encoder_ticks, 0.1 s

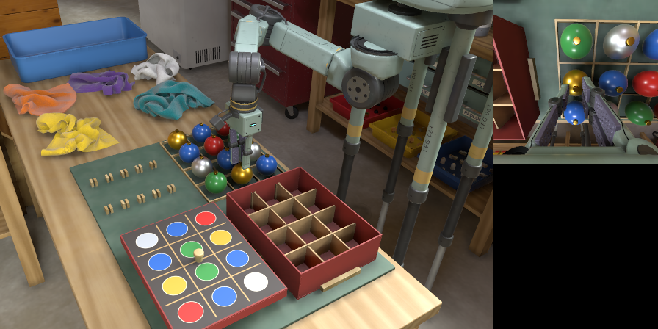R joints 76 100 -78 131 -75 93 55, 570 -56 82, 0 0 -100, 2 -100 0, 22. Torso joints 577. Base. Camera 1076 776 751, -43 -69 -58, -86 52 2
2917,3182,1160,3543,1195,3101,2679,22,577,0,0,2048

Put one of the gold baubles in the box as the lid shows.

2919,3179,1157,3544,1193,3098,2678,8,577,0,0,2048
